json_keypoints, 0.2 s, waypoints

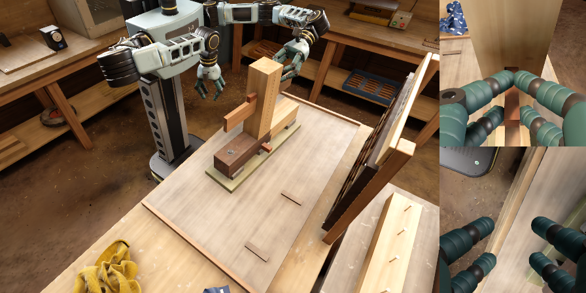R 341 -106 218, 2 1 -100, 92 39 2, 31, tips 18 -23 132, 19 24 131, -19 23 131, -19 -23 131. L 569 -13 348, -11 -86 -50, -99 13 0, 0, tips 19 8 130, 19 -6 131, -19 -14 131, -19 12 131. Base. Camera 860 -722 807, -41 53 -75, 79 61 0
{"right": {"points": [338.4, -107.0, 338.4, 317.2, -115.9, 218.0, 363.9, -96.2, 219.0], "thumb": [18.5, -23.2, 131.6], "index": [18.6, 23.7, 131.0], "middle": [-18.6, 23.1, 131.2], "ring": [-18.6, -23.5, 131.0]}, "left": {"points": [582.8, 90.6, 408.0, 559.2, -11.2, 348.1, 579.1, -13.8, 348.2], "thumb": [18.6, 7.6, 130.2], "index": [18.6, -5.7, 130.5], "middle": [-18.6, -13.7, 131.1], "ring": [-18.6, 12.4, 131.4]}, "base": [0.0, 0.0, 0.000]}

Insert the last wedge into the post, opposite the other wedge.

{"right": {"points": [338.5, -107.0, 338.4, 317.4, -115.9, 218.0, 363.8, -96.3, 218.9], "thumb": [18.5, -23.9, 131.5], "index": [18.6, 23.4, 130.9], "middle": [-18.6, 23.3, 131.2], "ring": [-18.6, -23.5, 131.2]}, "left": {"points": [581.4, 79.6, 407.4, 557.9, -22.2, 347.5, 577.7, -24.9, 347.6], "thumb": [18.6, 5.8, 129.5], "index": [18.6, -2.0, 128.8], "middle": [-18.6, -7.6, 129.1], "ring": [-18.6, 5.5, 128.5]}}
